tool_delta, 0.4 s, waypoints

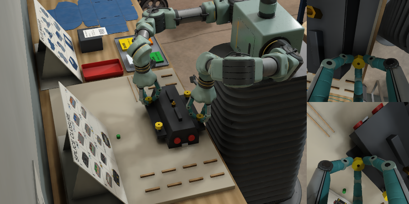R -50 1188 1506, 11 99 3, 60 -4 -80, 23, tips 0 -20 145, 18 10 146, -16 9 145. L 149 1187 1391, -11 99 -3, 57 9 81, 23, tips 0 21 146, 16 -9 146, -17 -8 146. Base. Camera 1291, -2 62 78, 100 2 0

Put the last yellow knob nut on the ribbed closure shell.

R500500500500500594485t500507497i488495494m509494496 L502501501501500614485t500491497i492509495m510507495 B500500500
